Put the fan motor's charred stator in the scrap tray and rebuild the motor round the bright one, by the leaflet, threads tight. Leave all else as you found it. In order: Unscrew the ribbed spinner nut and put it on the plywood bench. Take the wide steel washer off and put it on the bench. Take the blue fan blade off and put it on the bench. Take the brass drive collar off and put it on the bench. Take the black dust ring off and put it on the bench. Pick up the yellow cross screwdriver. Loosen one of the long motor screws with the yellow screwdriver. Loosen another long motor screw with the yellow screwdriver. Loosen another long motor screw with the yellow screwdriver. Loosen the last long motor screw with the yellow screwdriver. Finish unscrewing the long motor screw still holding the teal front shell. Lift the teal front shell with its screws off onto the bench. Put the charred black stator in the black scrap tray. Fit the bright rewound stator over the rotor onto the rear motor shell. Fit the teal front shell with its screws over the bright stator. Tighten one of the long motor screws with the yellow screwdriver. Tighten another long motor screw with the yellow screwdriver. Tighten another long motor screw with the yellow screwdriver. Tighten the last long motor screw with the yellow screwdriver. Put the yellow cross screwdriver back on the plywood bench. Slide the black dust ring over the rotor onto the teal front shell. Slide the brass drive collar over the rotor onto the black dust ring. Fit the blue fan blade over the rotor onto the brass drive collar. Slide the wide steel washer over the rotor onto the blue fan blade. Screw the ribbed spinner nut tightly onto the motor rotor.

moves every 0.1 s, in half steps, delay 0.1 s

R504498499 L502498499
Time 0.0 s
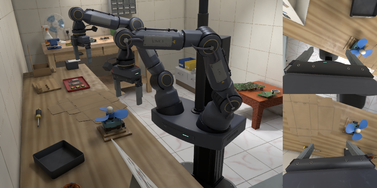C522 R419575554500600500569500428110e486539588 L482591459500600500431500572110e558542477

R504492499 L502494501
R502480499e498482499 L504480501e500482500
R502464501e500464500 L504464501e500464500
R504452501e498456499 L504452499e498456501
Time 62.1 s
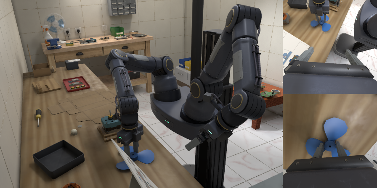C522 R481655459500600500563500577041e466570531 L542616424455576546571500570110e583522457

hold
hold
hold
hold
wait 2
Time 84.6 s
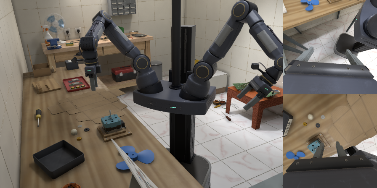C522 R432609541500600500502500600040e439530616 L605616494436576509513500599110e618523545

B499497506
B499496506
B498496507
B498496508
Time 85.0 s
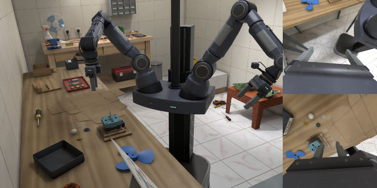C522 R432609540500600500500500600040e438530615 L606616497436576508512500599110e618523548

B498496508
B497496508
B497495508
B498495509
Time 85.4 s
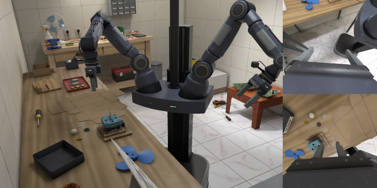C522 R433608539500600500498500600040e437530615 L608616500436576506509500600110e618523552

B498495509
B497496509
B497495509
B498495509
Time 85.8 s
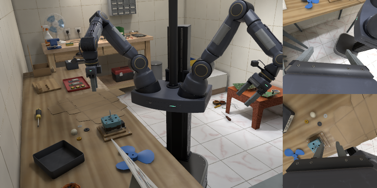C522 R434608538500600500495500600040e435530614 L609616504436576504506500600110e618523556

B498496508
B498496507
B498496507
B498496507
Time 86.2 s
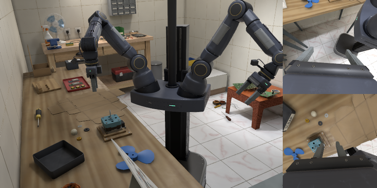C522 R434609537500600500493500600040e434530613 L610616507436576503504500600110e618523559

B498497506
B498497506
B499498505
B499498504
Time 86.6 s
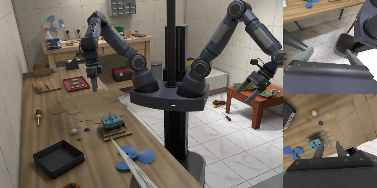C522 R434608536500600500491500600040e433530612 L611616510436576501502500600110e618523561

B499498503
hold
B500499501
hold
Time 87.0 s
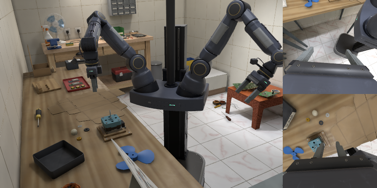C522 R434609536500600500491500600040e432530612 L611616511436576501502500600110e618523562

hold
hold
R487504505500506500512
R470510510500512500500
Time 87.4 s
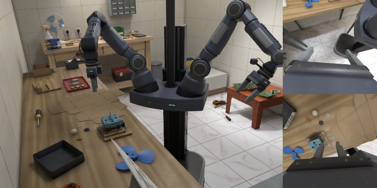C522 R433609536500600500492500600040e432530612 L611616510436576501502500600110e618523562

R447520518500520500500
R424526524500530500500
R408532528498538501500
R404534529498538501500
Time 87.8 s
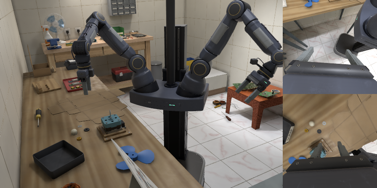C522 R420613540500600500509500600052e431531613 L611616510436576501502500600110e618523562

R402536529500538500500
R398536530500540500500e468530504
R402536527501540502500e466534503
R402536529501540502500
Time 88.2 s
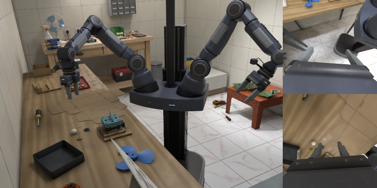C522 R396623546501600500542500591052e424537615 L611616511436576501502500600110e618523562

R404534529500538500500
R404534529498538501500
R404534527499538502500
R402534529501538502500
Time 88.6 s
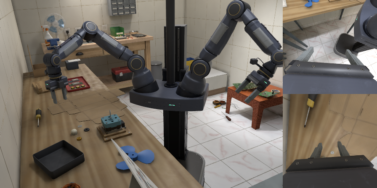C522 R375630552501600500566500575052e417546613 L611616511436576501502500600110e618523562

R402536529500540500500
R402536529500540500500
R406534526501538502500e466566480
R406536526501538502500
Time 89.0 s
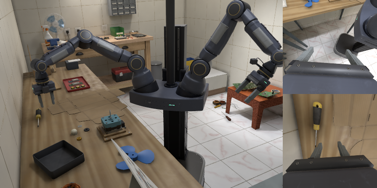C522 R354638558501600500585499553052e409559609 L611616511436576501502500600110e618523562

R420538525501532502500
R439538518501526502500
R468522510499514502500
R490506503
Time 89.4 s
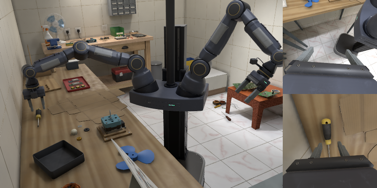C522 R340646562500600500594500535052e404572604 L611616511436577501502500600110e618523562

hold
R502498499500500500500
hold
R502498501
